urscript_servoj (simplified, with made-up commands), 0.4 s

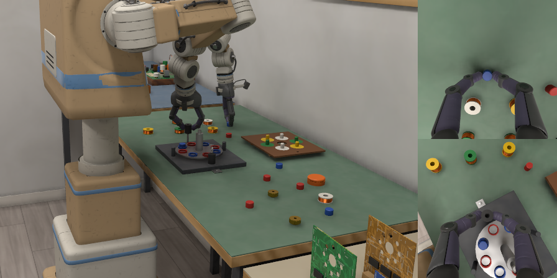R joints 99 -13 -117 105 -43 -23 -127, 301 97 75, 24 42 -88, 87 -50 -1, 16, tips 0 -17 145, 0 16 146. L joints 91 16 -129 51 -50 19 -146, 542 294 20, 14 -2 -99, -18 -98 0, 16, tips 0 17 146, 0 -16 148. Torso joints 558. Base. Camera -310 -1436 543, 39 87 -30, 92 -40 3
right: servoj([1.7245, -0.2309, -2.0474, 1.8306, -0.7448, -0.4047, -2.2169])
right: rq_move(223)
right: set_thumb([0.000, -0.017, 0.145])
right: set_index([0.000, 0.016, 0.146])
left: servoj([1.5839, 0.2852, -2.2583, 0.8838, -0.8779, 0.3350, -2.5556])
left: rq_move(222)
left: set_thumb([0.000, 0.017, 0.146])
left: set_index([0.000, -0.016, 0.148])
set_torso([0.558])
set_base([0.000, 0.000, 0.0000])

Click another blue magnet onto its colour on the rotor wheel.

right: servoj([1.5901, -0.2184, -2.0707, 1.7620, -0.7317, -0.4712, -2.3261])
right: rq_move(252)
right: set_thumb([0.000, -0.005, 0.140])
right: set_index([0.000, -0.001, 0.139])
left: servoj([1.5914, 0.2852, -2.2725, 0.8941, -0.8676, 0.3403, -2.5430])
left: rq_move(254)
left: set_thumb([0.000, 0.004, 0.140])
left: set_index([0.000, 0.004, 0.138])
set_torso([0.557])
set_base([0.000, 0.000, -0.0001])
